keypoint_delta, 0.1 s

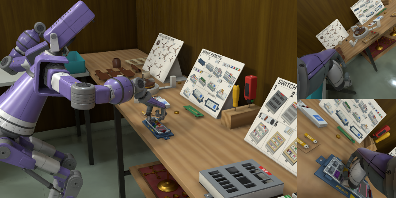R 24 676 1564, 4 99 -10, 92 0 38, 8, tips 19 30 106, 19 61 108, 6 45 63, -10 43 56. L -568 493 2209, 0 100 0, -96 0 -28, 8, tips 18 -30 106, 18 -64 108, 6 -43 74, -10 -41 66. Base. Camera 696, -1 34 94, 100 3 0

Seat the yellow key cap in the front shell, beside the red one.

R500489500496500498504500502t500498501i500500500m500500500r500500500 L500500500496500498505500501t500500500i500500500m500500500r500500500 B500500500
